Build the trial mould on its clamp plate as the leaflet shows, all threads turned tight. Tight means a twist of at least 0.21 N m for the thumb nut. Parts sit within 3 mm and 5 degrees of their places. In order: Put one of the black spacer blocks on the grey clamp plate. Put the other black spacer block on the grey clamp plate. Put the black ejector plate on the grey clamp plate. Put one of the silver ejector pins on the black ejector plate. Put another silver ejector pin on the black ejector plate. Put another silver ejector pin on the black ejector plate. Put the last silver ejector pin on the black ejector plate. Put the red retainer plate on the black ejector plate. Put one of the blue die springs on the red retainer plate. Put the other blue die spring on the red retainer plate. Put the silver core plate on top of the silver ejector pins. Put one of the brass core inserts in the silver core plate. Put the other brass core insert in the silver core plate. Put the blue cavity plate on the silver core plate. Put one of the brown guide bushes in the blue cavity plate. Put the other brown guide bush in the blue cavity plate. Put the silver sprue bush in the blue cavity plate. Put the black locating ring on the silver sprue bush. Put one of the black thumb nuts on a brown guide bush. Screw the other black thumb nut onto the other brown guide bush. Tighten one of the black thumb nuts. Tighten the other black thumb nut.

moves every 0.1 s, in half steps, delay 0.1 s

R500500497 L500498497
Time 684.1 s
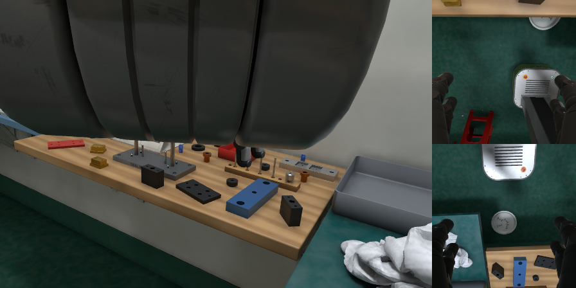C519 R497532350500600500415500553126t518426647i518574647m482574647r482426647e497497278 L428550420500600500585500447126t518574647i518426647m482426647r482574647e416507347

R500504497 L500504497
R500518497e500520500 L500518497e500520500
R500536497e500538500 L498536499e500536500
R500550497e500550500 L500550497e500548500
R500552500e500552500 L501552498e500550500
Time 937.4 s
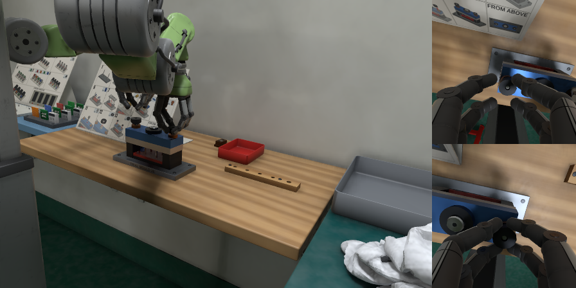C519 R474564472499600500595501470004t519491646i518511646m482511646r482490646e470516396 L444554493500600500594500465018t519517647i518483647m482483647r482517647e392511440

Ri502488495m502489496r502512495 L501524483
Ri502488495m502489496r502512495 L499518489500502500500
Ri502488495m502489496r502512495 L499508494
Ri502488495m502489495r502512495
Ri502488495m502489495r502512495
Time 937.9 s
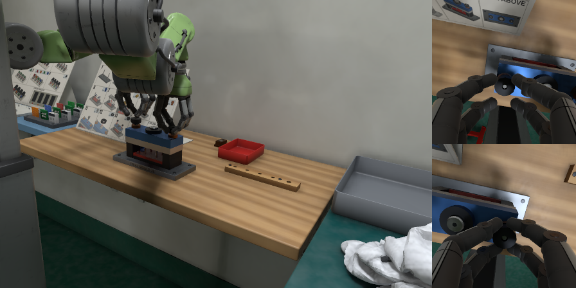C519 R474564472499600500595501470004t519491646i518511646m482511646r482490646e470516396 L444559490500600500593500462018t519517647i518483647m482483647r482517647e390514438

Ri502488495m502489495r502512495 L500500497
Ri502488495m502489496r502512495 L500510497502502501500
Ri502488495m502489496r502512495 L501522496
Ri502488495m502489496r502512495 L501526496
Ri502488495m502489495r502512495 L500522497
Ri502488495m502489495r502512495 L498512499
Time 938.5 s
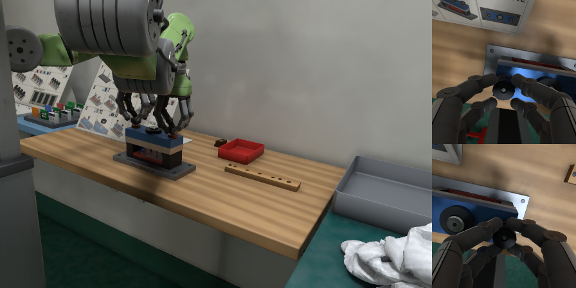C519 R474564472499600500595501470004t519491646i518511646m482511646r482490646e470516396 L444563489499600500592501462018t519517647i518483647m482483647r482517647e390516438

Ri502488495m502489495r502512495
Ri502488495m502489496r502512495
Ri502488495m502489496r502512495 L500500497
Ri502487494m502488495r502513494 Lt500497500i500503500m500503500r500497500
Rt499508496i502486494m502487495r502514494 Lt500494500i500505500m500505500r500494500
Ri502486494m502487494r502514494 Li500505500m500505500
Ri502487495m502487495r502514494 Lt500494500i500505500m500505500r500494500
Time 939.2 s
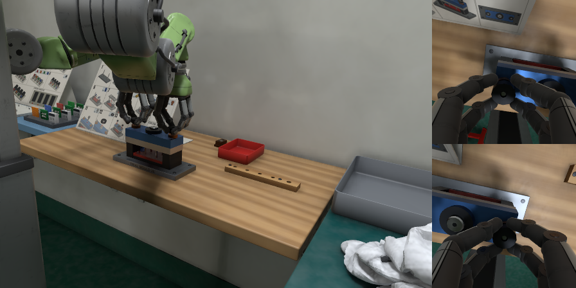C519 R474564472499600500595501470004t519491646i518511646m482511646r482491646e470516396 L444564490500600500592500461013t519514647i518485647m482485647r482515647e390517437

Ri502487495m502487495r502514494 Lt500494500i500506500m500506500r500494500
Ri502487495m502488495r502514494 L500500497t500494500i500506500m500506500r500494500
Ri502486494m502487494r502514494 Lt500494499i500507499m500507499r500493499
Ri502486494m502487494r502514494 Lt500497498i500504498m500504498r500496498
Ri502486494m502487495r502514494 Lt499493497i500510496m500511496r500490496
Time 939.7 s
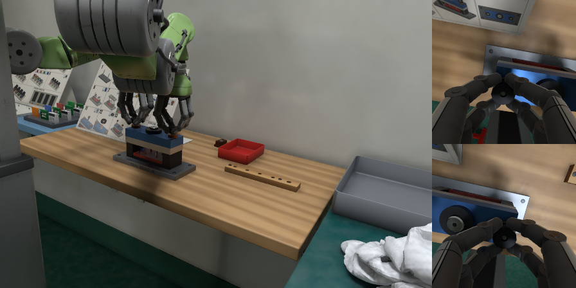C519 R474564472499600500595501470004t519491646i518511646m482511646r482491646e470516396 L444564490500600500592500461003t519508648i518489648m482489648r482510648e390517437

Ri502487494m502488495r502514494 L500502497t499489495i500516493m500516493r500484493
R500500497500508500500i502487495m502488495r502514494 L500500497500508500500t499487494i500519491m500519491r500481491
R500500497500544500500i502487495m502488495r502514494 L500500497500544500500i500518492r500483492
R500500497501584498500i502487495m502487495r502513494 L498500499500584500500m500517492
R500500497501608498500i502487494m502487494r502513494 L500500497498606499500
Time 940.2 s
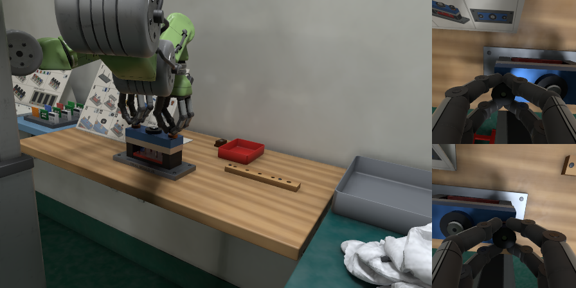C519 R474564472499600500588500452004t519490646i518510646m482511646r482491646e470516396 L444565489500600500583501444000t519505646i518491647m482492647r482507647e390517437

R500500497500612500500i502488494m502488494r502513494 L500498500500612500500
R500500497500612500500i502488494m502488494r502513494 L501498498500614500500
R500500497500612500500i502488495m502488495r502513494 L501498498500614500500
R500500497500612500500i502488495m502488495r502513494 L501498498498612499500
R500500497500614500500i502488495m502488495r502513494 L501498498500612500500
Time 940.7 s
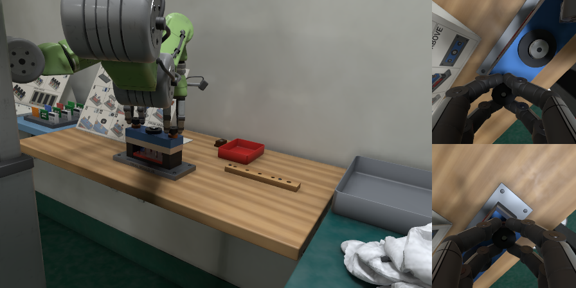C519 R474565472500600501508501400004t519490646i518510645m482511645r482491646e470522397 L444565489500600500498500400000t520505646i518491647m482493647r482507647e390521438

R500500497500614500500i502488495m502488495r502513494e501512506 L501498498500612500500e503508502
R500500497500612500500i502488495m502488495r502513494 L501498498500612500500
R500500497500612500500i502488495m502488495r502513494e500500503 L501498498500614500500e502500501
R500500497500612500500i502488495m502488495r502513494e500492500 L501498498500614500500
R500500497500612500500i502488495m502488495r502513494 L502498497500612500500e500494500
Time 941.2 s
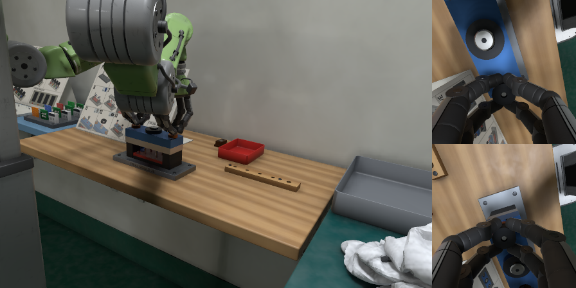C519 R474565472501600500420501439004t519490646i518510646m482511645r482491646e470525398 L444565490500600500415500447000t520505646i518492647m482493646r482507647e391524438

R500500497500612500500i502488495m502488495r502513494e500500503 L502498497500612500500
R498500499500612500500i502488495m502488495r502513494e500498503 L501498496500612500500e500496500
R500500497500614500500i502488495m502488495r502513494e502500501 L500498497500614500500e500496500
R500500497500614500500i502488495m502488495r502513494e500500500 L501498496500614500500e500494500
R498500499502612501500i502488495m502488495r502513494e502502501 L500498497500612500500e500498500
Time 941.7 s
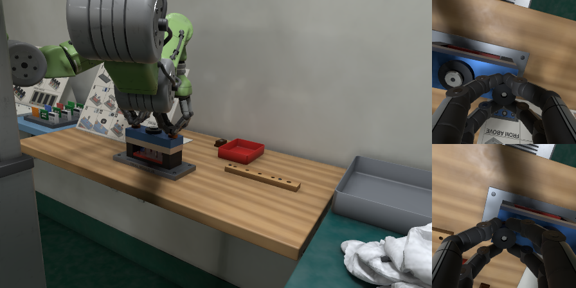C519 R474565472501600499406501534004t519490646i518510646m482511645r482491646e470524398 L444565490500600500410500543000t520505646i518492647m482493646r482507647e391523438

R498500499502612501500i502488495m502488495r502513494e500502500 L500498497500612500500e502498501
R500498497500614500500i502489495m502488495r502513494e500500500 L500498497500612500500e502500501
R498498499500614500500i502489495m502488495r502513494e502498501 L500498497500614500500e502500501
R498500499500612500500i502488495m502487495r502513494e500498500 L500498497500614500500
R500498497500612500500i502489495m502488495r502513494 L500498497500612500500e502500501
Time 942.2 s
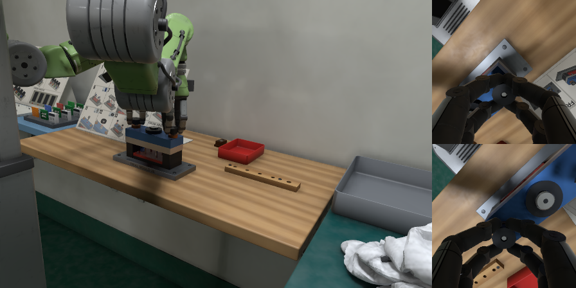C519 R474565472500600499478501597004t519490646i518510645m482511646r482491646e470524398 L444565490500600500487500599000t520505646i518492647m482493646r482507647e391523438

R500498497500612500500i502489495m502488495r502513494e500508503 L500498497500612500500e500492500
R498500499500614500500i502488495m502487495r502513494 L500498497500612500500
R498498499500614500500i502488495m502487495r502513494 L500498497500614500500e500500500
R500498497500612500500i502488495m502487494r502513494 L500498497500614500500
R500498497501604498500i502488495m502487494r502513494 L500498497500606500500e500504500
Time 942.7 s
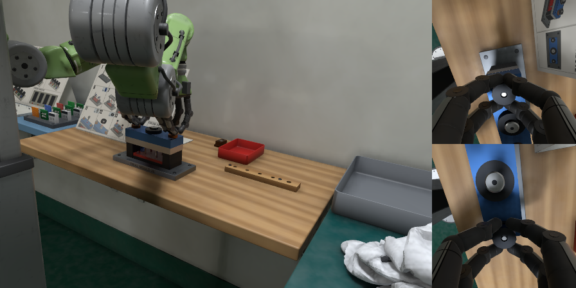C519 R474565472499600499570501572004t519490646i518510646m482511646r482491646e470527399 L444565490499600500576501565000t520505646i518492647m482493646r482507647e391524439

R498498499501568498500i502488495m502487494r502513494 L500498497501568498500
R500498497500528500500i502488495m502487495r502513494
Ri502488495m502487495r502513494 L501498498500504500500
Ri502488495m502487495r502513494
Ri502488495m502487494r502513494
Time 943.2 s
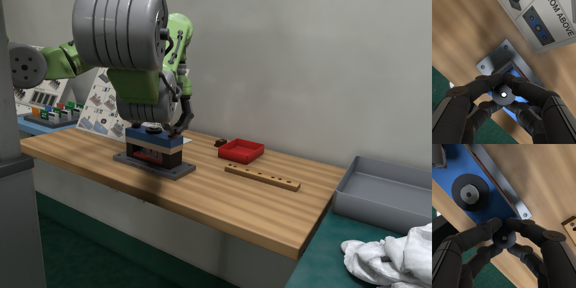C519 R474565472499600500592501538004t519490646i518510646m482511646r482491646e470529400 L444565490500600500595500530000t520505646i518492647m482493646r482507647e391524438

Rt499507497i502491496m502490496r502510496 Lm500515493
Rt500502499i501497499m501497499r501503499 Lt499496497i500510495m500509495r500490495
Rt500499500i500501500m500501500r500499500 Lt499506499i500499498m500498498r500502498
Rt500499500i500501500m500501500r500499500 Lt499512501i500492500m500490500r500510500
Rt500498500i500502500m500502500r500498500 Lt499513501i500491500m500489500r500511500
Rt500498500i500502500m500502500r500498500 L500496497t499512501i500490500m500489501r500511501
R498500499500492500500t500495500i500505500m500505500r500494500 L498498496500494500500t499505500i500493500m500492501r500506500
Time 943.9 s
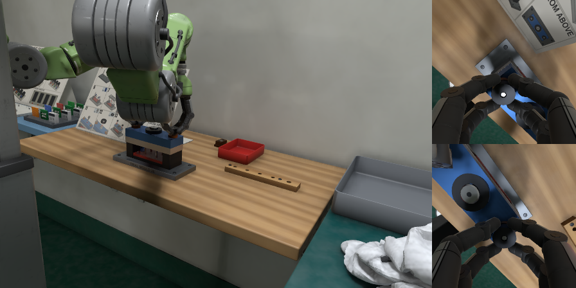C519 R474565472499600500592501539008t519488646i518513646m482513646r482489646e470529400 L445565490500600500595500530013t519515646i518486647m482486646r482514646e391524439

R498500499500454500500t499494500i500506500m500505500r500493500 L498500499500454500500t499500500i500497500m500497500r500501500
R498500499502412501500m500503500r500495500 L498500499500412500500t500498500i500501500m500501500
R500500497502390501500t500498500i500502500e499478492 L498500499500390500500e498488499
R501498498501384498500 L500498497500384500500
R501498498501384498500 L500498497500384500500
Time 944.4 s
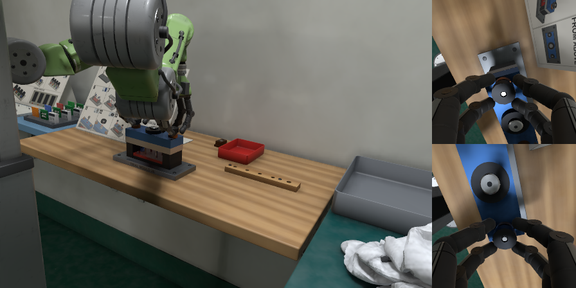C519 R474565472499600499562501579021t518482646i518519646m482518646r482482646e470527399 L444565489500600500569500572021t518518646i518481646m482481646r482518646e391522438

R500500497500384500500 L500500497500384500500
R500500497500384500500 L498498499502384501500
R498498499500384500500e500492497 L498498499502384501500e498484499
R498498499500384500500e499500502 L498500499500384500500e500496500
R498498499500384500500 L501498498501384498500e502504501
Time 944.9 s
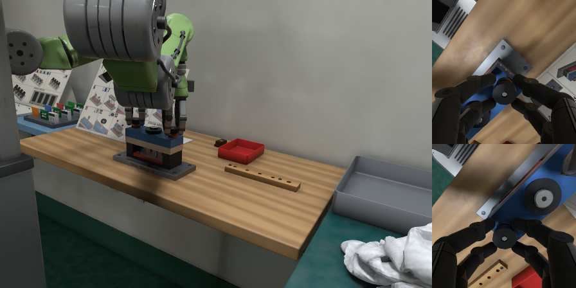C519 R474565471500600499464501593020t519482646i518518646m482518646r482482646e470523398 L444565489499600500473500596020t519518646i518482646m482482646r482518646e390517437

R500500500500386500500 L501498498500384500500
R500500497500386500500 L501498498500384500500e500498500
R500500497500384500500e499492494 L497500498500384500500e500502500
R500498497500384500500e500500500 L498498499500384500500e498504499
R498498499500384500500e499506502 L498500499500384500500e500502500
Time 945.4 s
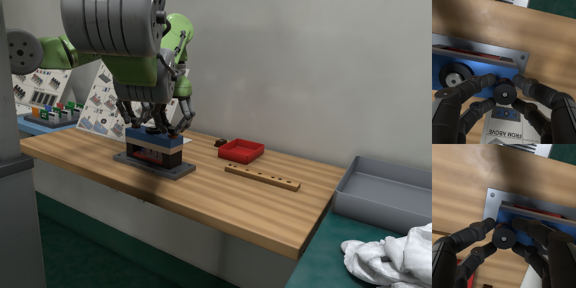C519 R474565472500600500402501518020t519482646i518518646m482518646r482482646e470520397 L444565489500600500404500527020t519518646i518482646m482482646r482518646e390517438

R498498499500384500500e500506500 L501500498500384500500e498500499
R498498499500384500500e500506500 L500498497500384500500e498500499
R500498497500384500500 L500498497501384498500e498500499
R500500497500384500500e500492497 L498498499500384500500e498502499
R500498497502384501500e500498500 L498498499500384500500e500500500
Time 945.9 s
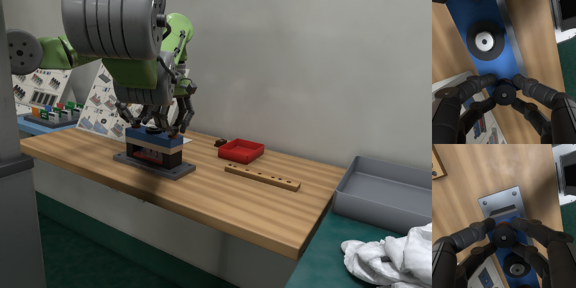C519 R474565472501600500434500425020t519482646i518518646m482518646r482482646e470520397 L444565489500600499427500431020t519518646i518482646m482482646r482518646e390517437

R500500497500384500500e500508500 L498500499500384500500e500502500
R498498499500384500500e500506500 L500498497502384501500e498498499
R498500499500384500500e500506503 L500498497500384500500e500500500
R500498497502384501500 L500498497500384500500e500502500
R500500497500384500500 L498500499500384500500
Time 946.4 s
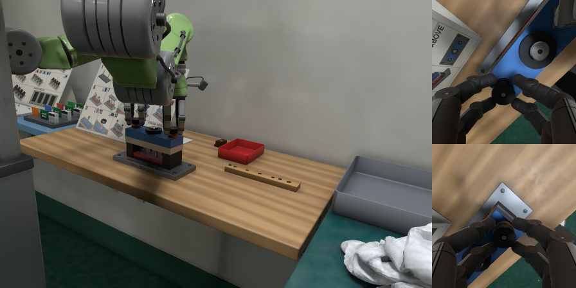C519 R474565472500600500530500405020t519482646i518518646m482518646r482482646e470521397 L444565489500600500521500402020t519518646i518482646m482482646r482518646e390517437

R501498498500384500500e500488497 L500498497502384501500e498492499
R500500497500384500500e502502501 L500500497500384500500e498498499
R498498499502392501500 L498500499501392498500
R500498500502430501500 L498500499500430500500
R500500497500472500500e500498500 L498498499502472501500e498480499
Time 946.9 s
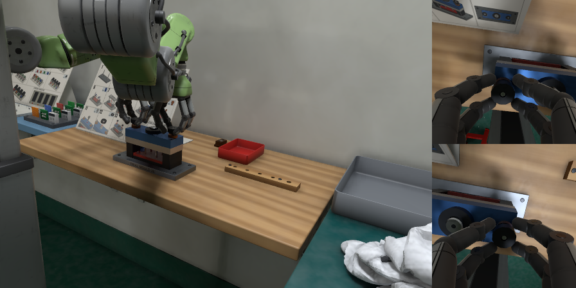C519 R474565472499600500597501475020t519482646i518518646m482518646r482482646e470519396 L444565489500600500594500466020t519518646i518482646m482482646r482518646e389515437

R500500497
hold
R498500499500500500500t500502500i500498500m500498500r500502500 Lt500498500i500502500m500502500r500498500
Rt500504500i500496500m500496500r500504500 Lt500495500i500504500m500505500r500495500
Rr500504500 Li500504500
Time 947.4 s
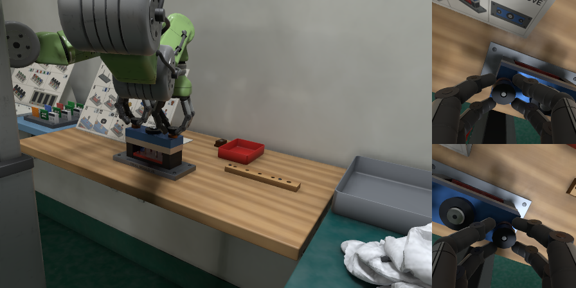C519 R474565472499600500599501487020t519482646i518518646m482517646r482482646e470518396 L444565489500600501598500478020t519518646i518482646m482482646r482518646e389513437

R500498497t500504500i500496500m500496500r500504500 Lt500495500i500504500m500505500r500495500
Rt500504500i500496500m500496500r500505500 Lt500495500i500504500m500505500r500495500
Rt500504500i500496500m500496500 Li500505500m500505500r500495500
Rt500504500i500501500m500496500r500500501 L500500497i500499500m500505500r500500499
Rt500499500m500496500r500499500 Lt500498499i500505498m500504498r500495498
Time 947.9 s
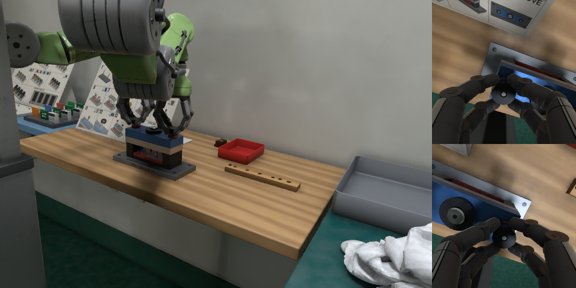C519 R474565472499600500599501487010t519488646i518514647m482512646r482487647e470518396 L444565490500600501598500478009t519511647i518486647m482488647r482513647e389513437

Rt500502499i500495498m500497499r500506498 Lt500494497i500511495m500509495r500490495
Rt500506497i500488496m500492496r500512495 Lt500490495i500516493m500514493r500484493
R498500499500508500500i500487496m500491496r500513495 L501498498500506500500m500513494r500486494
R498500499500546500500r500510496e500494497 L501498498498544499500m500511495r500489496e503520502
R498498499500586500500t499505498r500507497 L501498498498588499500r500493497
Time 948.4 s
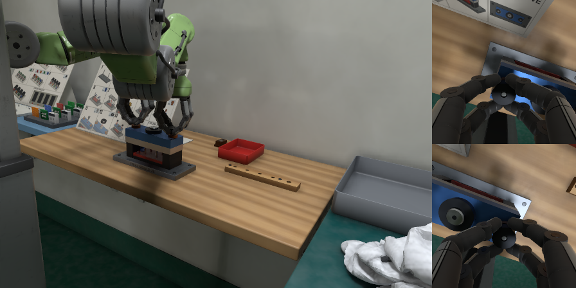C519 R474565471500600500598500482006t519490646i518513646m482509646r482492646e470518396 L444565489499600501597501474005t519509645i518488646m482492645r482507644e389513437

R498498499500610500500t499506497i500488495m500491496r500507497 L501498498500612500500m500511495r500490496
R498498499501618498500t499507497i500487495m500490496r500509496 L501496498500616500500i500513495
R498498499501618498500t499508497i500485494m500489495r500510496 L501496498500616500500
R498498499500616500500 L501496498500616500500
R498498499500616500500 L501496498501616498500
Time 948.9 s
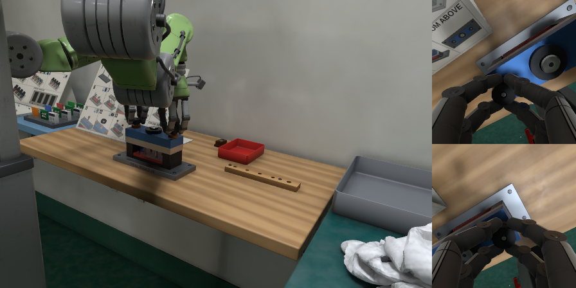C519 R474565471500600500541500409005t519491646i518512646m482508645r482492645e470521397 L444565489500600500533500406001t520507645i518490645m482493645r482507645e390518437

R500498500500616500500t499508496i500486494e501510506 L501496498498618499500e506524505
R501498498500616500500 L501496498498618499500
R500498497500616500500e500504503 L501496498500618500500e505510504
R501498498500616500500 L502496497500616500500
R500498497500616500500e500500503 L502496497500616500500e502500501
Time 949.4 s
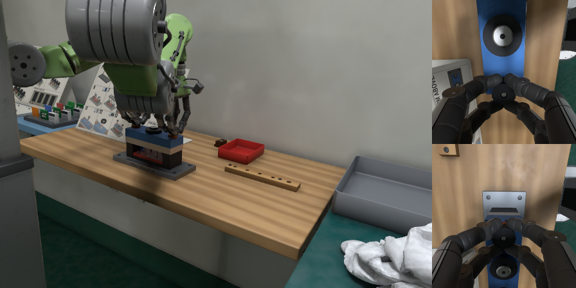C519 R474565472500600500443500418005t519491646i518511646m482508645r482493645e470525398 L444565490500600500436500424001t520507645i518490645m482493645r482507645e390523438

R500498497500616500500e500500500 L502496497500616500500e502498501
R500498497500616500500e500496500 L501496496500616500500e500496500
R500498497500616500500e500496500 L501496496500616500500e502500501
R500498497500618500500e500496500 L501496496500618500500e502500501
R500498497500618500500e502498501 L501496496500616500500e502498501
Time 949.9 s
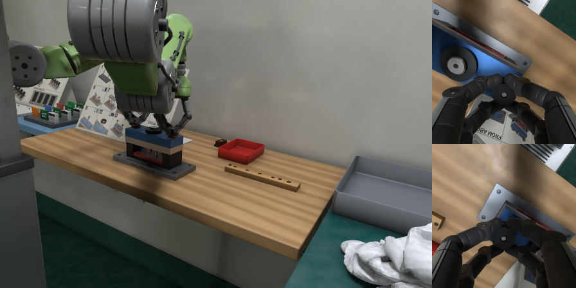C519 R474565472500600500400500506005t519491646i518511646m482508645r482493645e470525398 L444565490500600500401500515001t520507645i518491645m482494645r482507645e391523438

R500498497500616500500e500500503 L500496497500616500500e502496501
R500498497500616500500e502498501 L500496497500616500500
R498496496500616500500e500500500 L500496497500616500500e502500501
R498496496500616500500e500502500 L500496497500616500500e500494500
R498498496500616500500e500502500 L500496497500616500500e500492500
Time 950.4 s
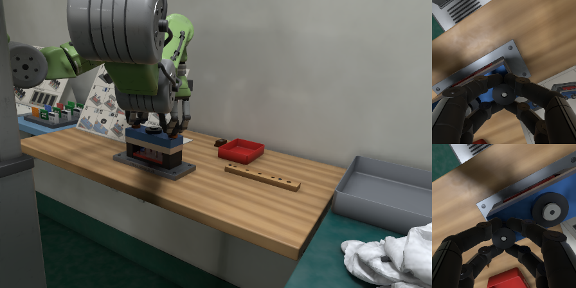C519 R474565472500600499454501589005t519491645i518511646m482508645r482493645e470524398 L444565490500600499462500593001t520507645i518491645m482494645r482507645e391524439

R498496496500616500500e500500500 L500496497500618500500e500500500
R498496496500616500500 L500496497500618500500e502498501
R498498496500616500500e500510503 L500496497500616500500e500496500
R497496498500616500500 L500496497501616498500
R497496498500618500500 L500496497501616498500e502502501
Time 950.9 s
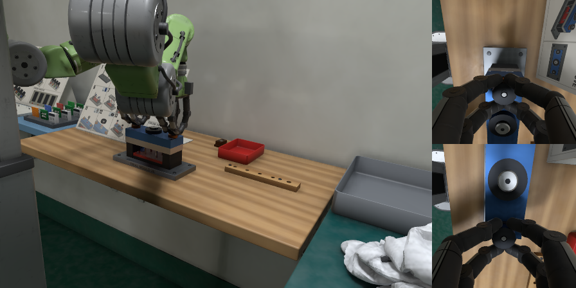C519 R474565472500600499552501585005t519491645i518511646m482508645r482493645e470526399 L444565489499600500560501580001t520507645i518490645m482494645r482507645e391523438

R497496498500610500500 L498496499500608500500
R497496498500570500500 L501496498500570500500
R498496499500528500500 L501496498500530500500
hold
hold
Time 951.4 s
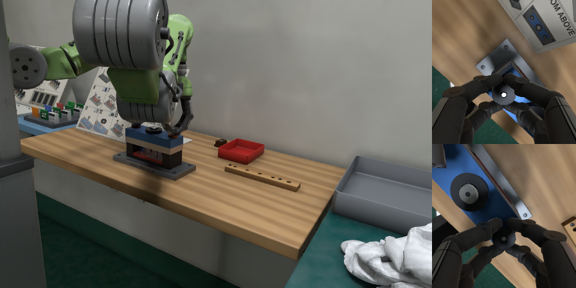C519 R474565472499600499592501538004t519491645i518511646m482508645r482493645e470529400 L444565489499600500596501529001t520507645i518490646m482494645r482506645e391525439

Rt500506497i500489495m500493496r500506497 Lt499493497r500490495
Rt500502499i500496499m500497499r500502499 Lt499497498i500508496m500505497r500495497
Rt500499500i500501500m500501500r500499500 Lt499505500i500499499m500495500r500504500
Rt500499500i500501500m500501500r500499500 Lt499511502i500493501m500489502r500511502
Rt500498500i500501500m500502500r500498500 Lt499511502i500492501m500488502r500512502
R498498499501492498500t500498500i500502500m500502500r500497500 L498496499500490500500t499509502i500493501m500489502r500511502
R498498499501454498500t499494500i500505500m500506500r500492500 L497498498500452500500t499503501i500494501m500493501r500505501
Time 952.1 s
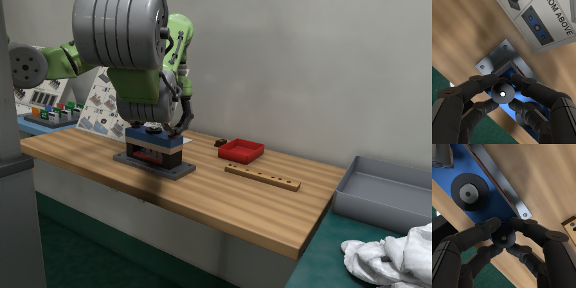C519 R474565471499600499592501539009t519489646i518514647m482510646r482491646e470529400 L445565490500600500595500530017t519517646i518484646m482484646r482516646e391524439

R498498499500412500500t499493500i500505499m500508500r500491500 L497500498500412500500i500497500m500498500r500501500
R498498499499388502500t499493501i500504500m500508501r500490501 L497502498500390500500t500499500i500501500m500501500
R498500499500384500500t500497501i500501500m500507501r500495501 L500500497500384500500
R500500497500384500500t500500501m500502501r500499501e499476492 L501500498500384500500e498488499
R500500497500384500500 L500498497500384500500
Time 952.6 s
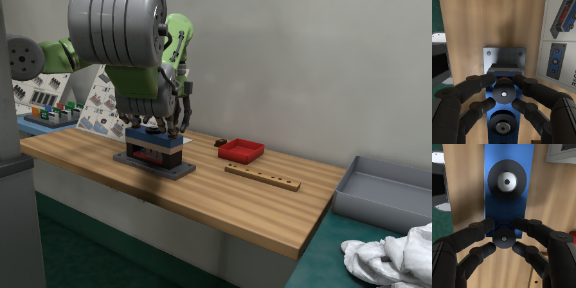C519 R474565472500600499535501594022t519481647i518519646m482519646r482480647e470526399 L444565489499600500543501590021t518518647i518481647m482481647r482519646e390520438

R500498497500384500500 L500498500503384500500
R500500497502384501500m500499500 L498500499502384501500
R500498497500384500500 L500498497500384500500e500496500
R498498499500384500500 L500498497500384500500
R500498500500384500500 L498500499500384500500e500506500
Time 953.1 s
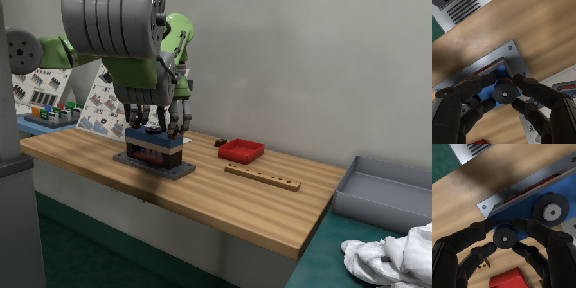C519 R474565471500600499438501578020t519482647i518518646m482519647r482482647e470521397 L444565489499600500445500584020t518518647i518482647m482482647r482519646e390517438

R501500498500384500500 L498500499500384500500
R500498497500384500500 L498498499501384498500e498504499
R497498498500384500500e500490497 L500498497501384498500e500504500
R498498499500384500500 L500498497500384500500
R498500499500384500500 L500498497500384500500e502500501
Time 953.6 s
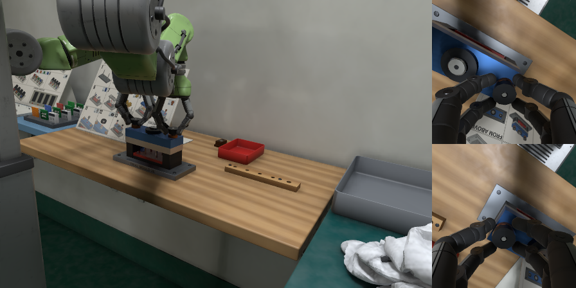C519 R474565471501600499401501487020t519482647i518518646m482518647r482482647e470516396 L444565489500600500400500496020t518518647i518482647m482482647r482519646e390517437

R501498498502384501500e500498497 L498498499500384500500e500502500
R501498498502384501500e501508498 L498500499500384500500e500502500
R500498497500384500500 L498498499500384500500e500502500
R500500497501384498500e500502500 L500500497500384500500e498500499
R498500499501384498500 L500498497501384498500e498500499
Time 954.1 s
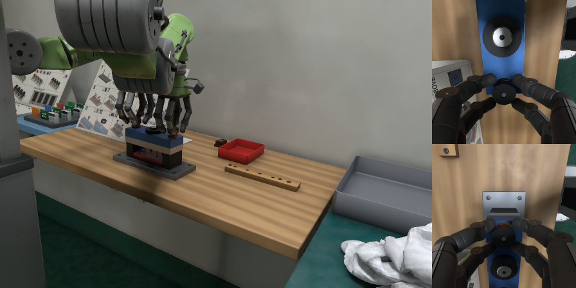C519 R474565471500600500460500408020t519482647i518518646m482518647r482482647e470515396 L444565489500600500451500413020t518518647i518482647m482482647r482519646e390517437

R498498499500384500500e500506500 L500498497500384500500e498498499
R500498497500384500500e500504503 L500498497500384500500e500500500
R500500497500384500500 L498500499500384500500e500504500
R500498497500384500500e500500500 L500498500500384500500e500500500
R498498499500386500500 L500498497500384500500
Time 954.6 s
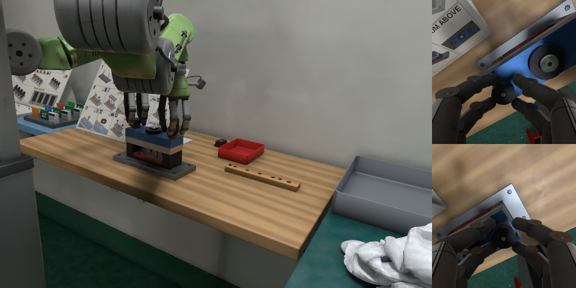C519 R474565471500600500558500419020t519482647i518518646m482518647r482482647e470515395 L444565490500600500550500413020t518518647i518482647m482482647r482519646e389517437

R498500499502388501500e500506503 L500500497502388501500e498494499
R500498497500394500500 L498498499502394501500
R500498497500428500500e502502501 L498498499500428500500e497478498
R500498500500468500500 L498498499501468498500
hold
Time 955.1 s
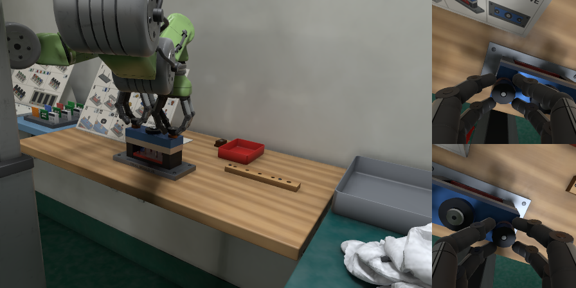C519 R474565471500600500599500487020t519482647i518518646m482518647r482482647e470515396 L444565490500600500597500477020t518518647i518482647m482482647r482519646e389514437

R500500497
Rt500502500i500499500m500498500r500502500 L501498498500500500500t500497500i500502500m500502500r500499500
Rt500505500i500496500m500495500r500506500 Lt500494500i500505500m500505500r500495500
Rt500505500m500495500 Lm500505500
Rt500505500i500496500m500495500r500506500 Lt500494500i500505500m500505500r500495500
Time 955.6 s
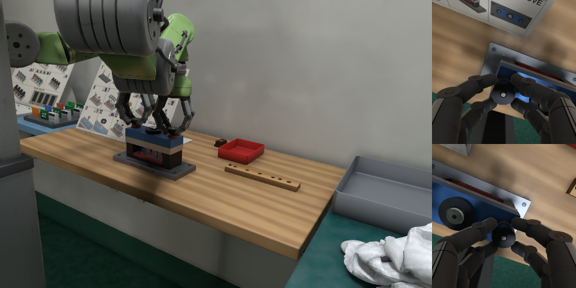C519 R474565471500600500599500487016t519485647i518517646m482516647r482485647e470516396 L444565490500600500598500479014t518514647i518485647m482484647r482517646e389513437

Rt500500499i500495500m500495500r500506500 Lt500494500i500505500m500505500r500495500
Rm500495500r500506500 Lt500494500i500500499m500505500r500495500
Ri500495500m500494499r500506499 Lt500499499i500500499m500501499r500495500
R500500500i500495500m500494499r500506499 Lt500496497i500507497m500506497r500495498
Rt500499500i500494500m500494499r500506499 L498500499t500492496i500514496m500511495r500491496
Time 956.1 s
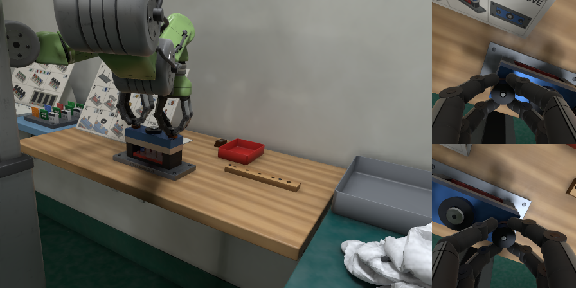C519 R474565471500600500599500487011t519485646i518512647m482510647r482490647e470516396 L444565490500600500598500478008t519510647i518486647m482487647r482512647e389513437

R498500499i500494499m500494499 Li500514495m500512495r500491495
R498500499500502500500i500493499m500494499 L500498500500502500500m500510496
R498500499500536500500t500504499i500492497m500493497r500509496 L500498500500536500500
R500500500500580500500t500508497i500487494m500488494r500514493 L500498500500582500500i500511496r500491496
R498500499500608500500t500511496i500483491m500484492r500518491 L500498500500608500500i500511496m500510496r500489496
